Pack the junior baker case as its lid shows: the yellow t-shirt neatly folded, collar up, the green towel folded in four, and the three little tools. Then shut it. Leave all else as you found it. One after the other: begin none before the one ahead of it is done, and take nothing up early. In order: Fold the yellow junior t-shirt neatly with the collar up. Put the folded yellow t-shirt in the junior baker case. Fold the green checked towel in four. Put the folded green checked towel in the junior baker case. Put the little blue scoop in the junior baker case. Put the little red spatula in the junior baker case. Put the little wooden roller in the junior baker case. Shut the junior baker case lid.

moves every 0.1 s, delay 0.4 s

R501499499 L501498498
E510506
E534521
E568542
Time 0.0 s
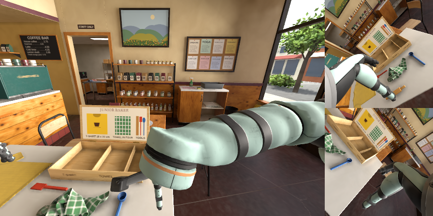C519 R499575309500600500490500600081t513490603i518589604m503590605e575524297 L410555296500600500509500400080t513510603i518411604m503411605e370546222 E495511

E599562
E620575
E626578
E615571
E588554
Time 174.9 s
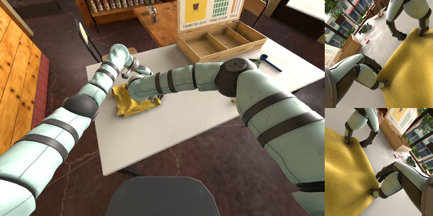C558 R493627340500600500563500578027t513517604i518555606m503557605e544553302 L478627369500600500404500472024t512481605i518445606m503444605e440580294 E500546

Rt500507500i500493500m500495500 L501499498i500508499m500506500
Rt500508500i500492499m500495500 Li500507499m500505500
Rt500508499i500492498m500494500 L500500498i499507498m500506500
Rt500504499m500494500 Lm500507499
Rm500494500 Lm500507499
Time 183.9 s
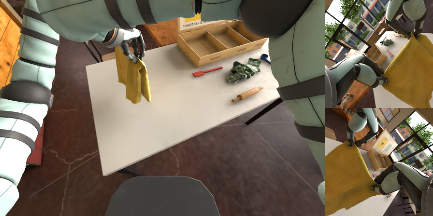C559 R481563334513599510551485585001t513527605i517540605m504541604e535511291 L463563360514599509410516460002t514475605i520461605m505460606e415565294 E500546

R514493507502493498500 L507493502502493497500
R514493508502492498500 L507492502502492498500
R515492509503491497500 L508492502503491498500
R517492509503490497500 L509491501503490497500
R518491509503489497500 L509491500503489497500
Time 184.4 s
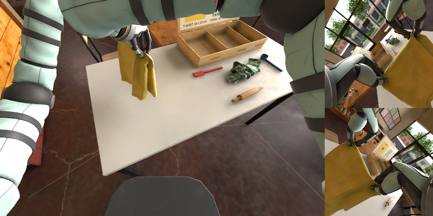C559 R487560338515598514541481589001t513527605i517540605m504541604e542511294 L465560362516598513415520451002t514475605i520461605m505460606e416566294 E500546

R518491510503489497500e527514508 L509491500504489497500
R518491510504488498500e528514507 L510491500504488497500
R519492510504488498500e530512503 L511491499504488498500
R519491510504488497500 L511491498504488498500e508505501
R518491510505487497500 L510490497505487497500
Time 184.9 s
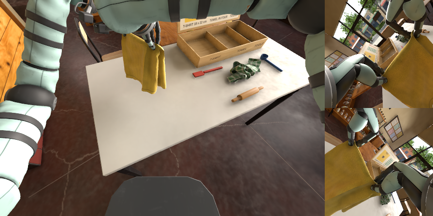C559 R495556344517596522522474594001t513527605i517540605m504541604e554513297 L470556364517596522427527437002t513475605i520461605m505460606e416567293 E500546

R517492509505487498500 L510491497505487498500
R516492509505488498500 L511492496504488498500
R515492509505488499500 L510492496504488498500
R514493508504489499500 L509492496505488499500
R513493507504489499500 L509493495505489499500
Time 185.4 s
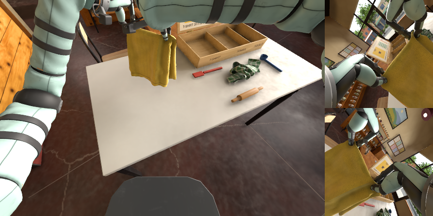C558 R504553351515593534498466594001t514527605i517540605m504541604e570519299 L475553364515593533446536424002t513475605i520461605m505460606e418570294 E500546

R511494506504490499500 L509493495504490499500
R510495505504491500500 L508494496503491500500
R508495505503492500500 L507495496503492500500
R508495505503493500500 L506496496503493500500
R507495504503493500500 L505495496503493500500
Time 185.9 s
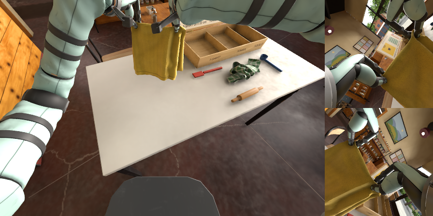C558 R511549357509589544477459588001t514527605i517540605m504540604e584524297 L480549363509589544465544418002t512475605i520461605m505460606e422570295 E500546

R505496502503494500500 L505495495503494500500
R505496502503495500500 L504496496502495500500
R504496501502495500500 L503496497502495500500
R504496501501496500500 L503497497502496500500
R502497500501497500500 L502498497
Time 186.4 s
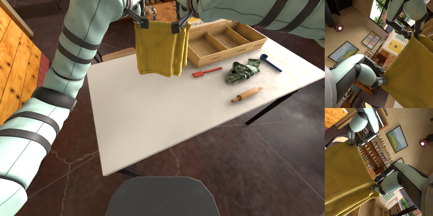C558 R515547360502587550464454581000t514527605i517540605m504540604e592527294 L483547362503587550477549416002t512475605i520461605m505460606e427570296 E500546

hold
hold
hold
R500499499
L499498498
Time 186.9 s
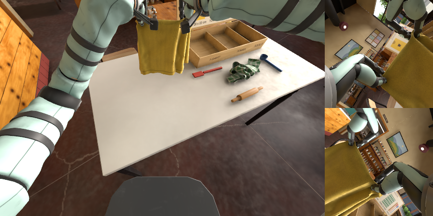C558 R517546361498585552459452577000t514527605i517540605m504540604e596529293 L485546361499585552482551416002t512475605i520461605m505460606e430570297 E500546

L498498499
hold
hold
hold
hold
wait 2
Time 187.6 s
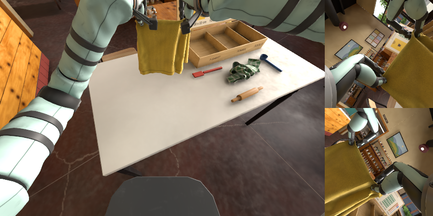C558 R517546362498585552459452577000t514527605i517540605m504540604e596529293 L484546361499585552482551416002t512475605i520461605m505460606e430570297 E500546

hold
B501497501
B502491504
B504484507
B507477509
B509470511
B510464514
B511458517
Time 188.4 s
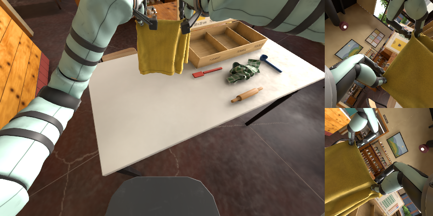C558 R517546362499585553459452577000t514527605i517540605m504540604e597529293 L485546361500585552482551416002t512475605i520461605m505460606e431570297 E500546

B513453519
B515449521
B516444523
Li496511495 B517440524
B518437525
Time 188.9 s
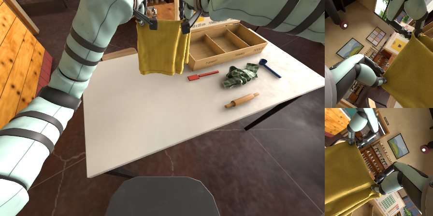C558 R517546362498585552459452577000t514527605i517540605m504540604e597529293 L484546361500585552482551416002t512475605i520461605m505460606e431570297 E500546

B519435526
B520433527
R500498499 B520432527
L500499499 B520433527
B519433527
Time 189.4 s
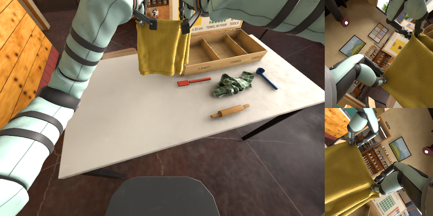C558 R517546362498585552459452577000t514527605i517540605m504540604e597529293 L484546361500585552482551416001t511475605i518461604m505460606e430570297 E500546

B519434526
B519436526
B518439525
B517442523
B515446521
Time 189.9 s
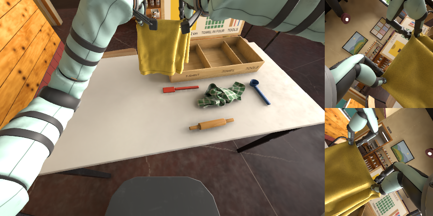C558 R517546362498585552459452577000t514527605i517540605m504540604e596529293 L484546361499585552482551416001t511475605i517461604m505460606e430570297 E500546

B514450520
B513455518
B511461516
B509467513
B507473511
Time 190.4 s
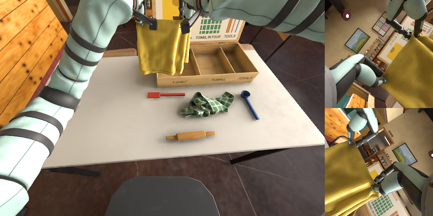C558 R517546362498585552459452577000t514527605i517540605m504540604e596529292 L484546361499585552482551416001t511475605i517461604m505460606e429570296 E500546

B506480508
B504487505
B502494502
hold
hold
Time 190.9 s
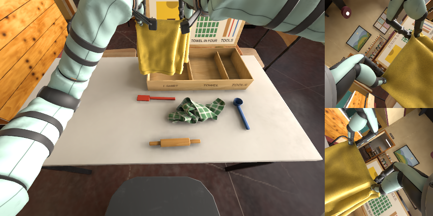C559 R517546361498585552459452577000t514527605i517540605m504540604e595529292 L484546361499585552482551416001t511475605i517461604m505460606e429570296 E500546

hold
hold
hold
hold
hold
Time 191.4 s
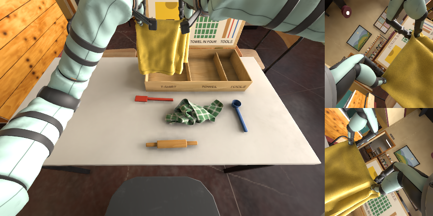C558 R517546361498585553459452577000t514527605i517540605m504540604e596529293 L484546361500585552482551416001t511475605i517461604m505460606e430570297 E500546

hold
hold
hold
hold
hold
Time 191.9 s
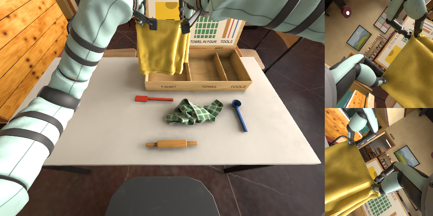C558 R517546362498585552459452577000t514527605i517540605m504540604e596529293 L484546361499585552482551416001t511475605i517461604m505460606e430570297 E500546

hold
hold
hold
hold
hold
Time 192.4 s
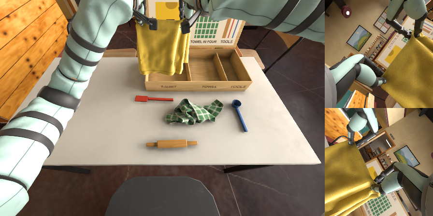C558 R517546362498585552459452577000t514527605i517540605m504540604e596529293 L484546361499585552482551416001t511475605i517461604m505460606e430570297 E500546

hold
hold
R500498501501501500500 L500498501501500500500
R501498504 L501498504
R501499506501501500500 L501498505502499500500
R502499506501502501500 L501498505
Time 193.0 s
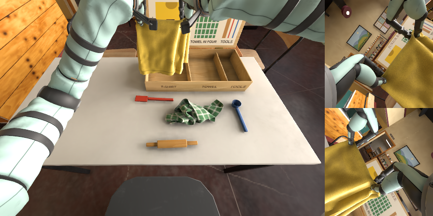C558 R517546362498585552459452577000t514527605i517540605m504540604e596529293 L484546361499585552482551416001t511475605i517461604m505460606e430570297 E500546

R502499506502502501500 L502498506502500500500
R502498507502502501500 L502498507502501500500
R503498508502502501500 L501499508502501500500
R502499508503502501500 L501499509503500500500
R502499509503502501500 L502499510503500501500
